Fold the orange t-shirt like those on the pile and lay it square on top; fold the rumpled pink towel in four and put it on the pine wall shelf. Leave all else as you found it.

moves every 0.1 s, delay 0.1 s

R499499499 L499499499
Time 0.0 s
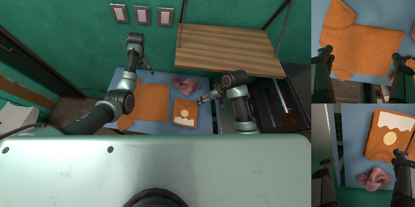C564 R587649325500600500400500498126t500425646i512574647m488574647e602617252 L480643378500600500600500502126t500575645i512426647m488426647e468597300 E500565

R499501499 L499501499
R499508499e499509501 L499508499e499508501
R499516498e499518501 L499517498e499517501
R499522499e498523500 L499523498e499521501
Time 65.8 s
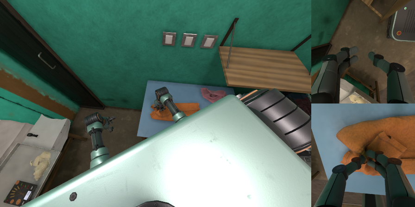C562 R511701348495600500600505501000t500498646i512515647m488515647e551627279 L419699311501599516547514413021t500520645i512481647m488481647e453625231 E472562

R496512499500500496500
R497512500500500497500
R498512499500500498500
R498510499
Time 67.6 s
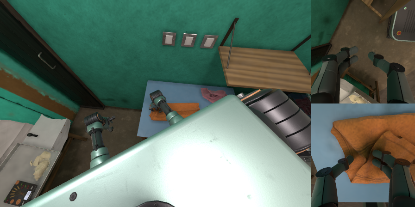C562 R506709348502600500600498501042t500470645i512529647m488529646e543625282 L419699311501599516547514413021t500520645i512481647m488481647e453625231 E472562

R490499499
R490499499i500499500
R489498499
R490497499
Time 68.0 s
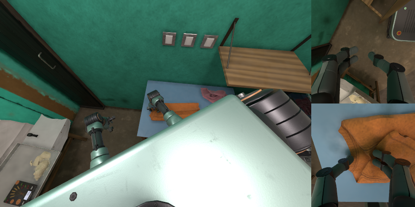C562 R501709348502600500600498501042t500470645i512529647m488529646e539625283 L419698311501599516547514413021t500520645i512481647m488481647e453625231 E472562

R492495499
R495488499
R499482499
R506478499
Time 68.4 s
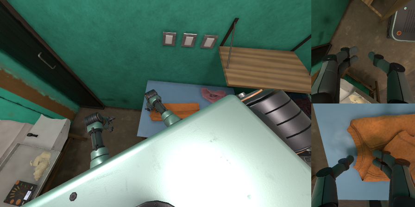C562 R498707348502600500600498501041t500470645i512528647m488529646e537624283 L419699311501599516547514413021t500520645i512481647m488481647e453625231 E472562

R512476499
R516478500500500501500
R519482499
R522487500
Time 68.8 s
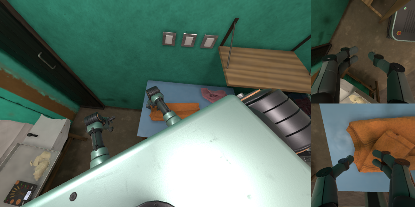C562 R502697348501600501600499501041t500470645i512528647m488529646e541625279 L419699311501599516547514413021t500520645i512481647m488481647e453625231 E472562

R524492499
R527494499
R530494499
R533494499
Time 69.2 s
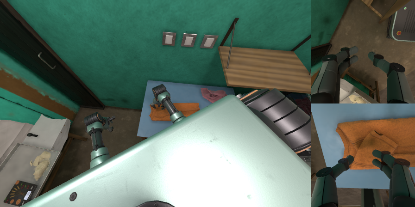C562 R512693348501600500600499501041t500470645i512528647m488529646e549627278 L419699311501599516547514413021t500520645i512481647m488481647e453625231 E472562

R536494499
R538495499
R540496499
R541497499
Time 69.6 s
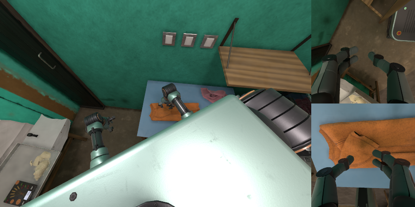C562 R527691348501600500600499501041t500470645i512528647m488529646e564627278 L419698311501599516547514413021t500520645i512481647m488481647e453625231 E472562

R542497499
R541497499
R541498499
R541500499
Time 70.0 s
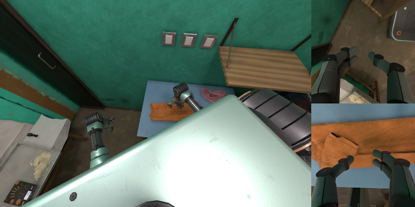C562 R545690348501600500600499501041t500470645i512528647m488529646e583622279 L419698311501599516547514413021t500520645i512481647m488481647e452625231 E472562

R539501499
R540501499
R539502499
R537503499
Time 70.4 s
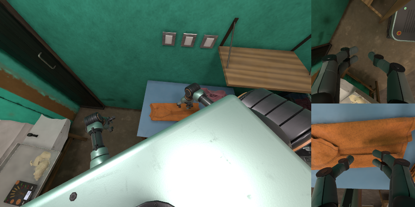C562 R563691348501600500600499501041t500470645i512528647m488529646e601612281 L419698311501599516547514413021t500520645i512481647m488481647e452625231 E472562

R535503499
R532504498
R531505498
R530505498
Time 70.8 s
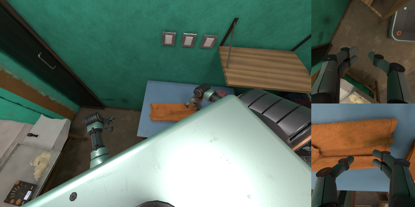C562 R578693349501600500600499501041t500470645i512528647m488529646e611603283 L419698311501599516547514413021t500520645i512481647m488481647e452625231 E472562

R527505498
R524509498
R522513498
R520516497
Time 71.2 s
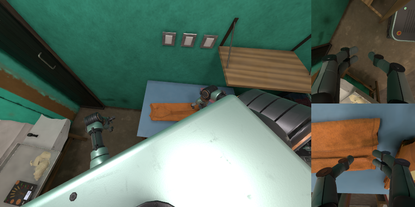C562 R590696348501600500600499501041t500470645i512528647m488529646e616597284 L419698311501599516547514413021t500520645i512481647m488481647e452625231 E472562

R517517497
R510511497
hold
R500499499
